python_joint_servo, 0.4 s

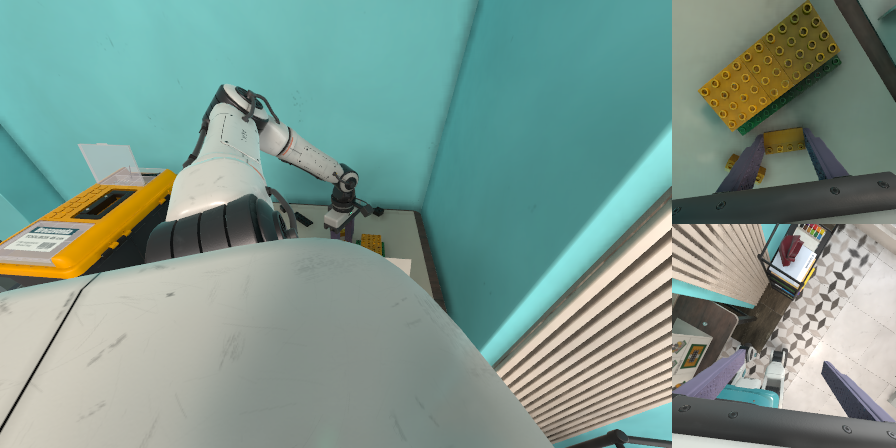R joints 133 39 -97 110 -51 98 -108, 343 -144 419, 0 0 -100, 0 -100 0, 128. L joints 11 97 -53 84 -77 50 -65, 279 627 26, 0 0 -100, -78 -63 0, 63. Torso joints 378. Base. Head 73 40. Camera 94 81 607, 22 74 -64, 96 -29 0
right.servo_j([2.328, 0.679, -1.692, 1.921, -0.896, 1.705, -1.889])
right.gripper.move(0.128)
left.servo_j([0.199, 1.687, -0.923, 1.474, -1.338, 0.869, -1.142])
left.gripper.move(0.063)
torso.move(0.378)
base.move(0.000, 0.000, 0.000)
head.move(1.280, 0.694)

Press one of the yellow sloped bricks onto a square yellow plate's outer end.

right.servo_j([2.329, 0.681, -1.692, 1.923, -0.896, 1.705, -1.890])
left.servo_j([0.208, 1.734, -0.919, 1.510, -1.314, 0.884, -1.152])
left.gripper.move(0.053)
